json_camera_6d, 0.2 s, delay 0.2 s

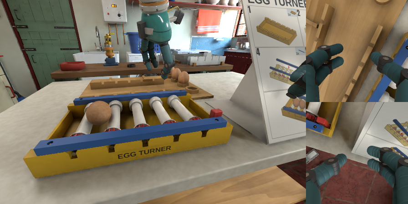R 214 -29 177, -9 67 74, 81 -38 45, 32, tips 0 -25 145, 12 24 147, -12 24 146. L 14 -97 376, 8 64 76, 56 61 -57, 43, tips 0 31 146, 12 -30 147, -12 -29 147. Base. Head 22 25. Camera 171, 0 -91 -42
{"right": {"position": [0.214, -0.029, 0.177], "rotation": [-0.581, -0.636, 0.508, 0.809, -0.383, 0.446], "gripper": 0.032, "thumb": [0.000, -0.025, 0.145], "index": [0.012, 0.024, 0.147], "middle": [-0.012, 0.024, 0.146]}, "left": {"position": [0.014, -0.097, 0.376], "rotation": [0.827, -0.469, 0.309, 0.556, 0.605, -0.570], "gripper": 0.043, "thumb": [0.000, 0.031, 0.146], "index": [0.012, -0.030, 0.147], "middle": [-0.012, -0.029, 0.147]}, "base": [0.000, 0.000, 0.000], "head": [0.384, 0.435]}

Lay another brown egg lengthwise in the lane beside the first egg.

{"right": {"position": [0.214, -0.029, 0.178], "rotation": [-0.581, -0.636, 0.508, 0.809, -0.383, 0.446], "gripper": 0.032, "thumb": [0.000, -0.025, 0.145], "index": [0.012, 0.023, 0.146], "middle": [-0.012, 0.024, 0.147]}, "left": {"position": [0.064, -0.120, 0.445], "rotation": [0.745, -0.610, -0.270, 0.311, 0.676, -0.668], "gripper": 0.043, "thumb": [0.000, 0.031, 0.146], "index": [0.012, -0.029, 0.147], "middle": [-0.012, -0.029, 0.147]}, "base": [0.000, 0.000, 0.000], "head": [0.384, 0.435]}
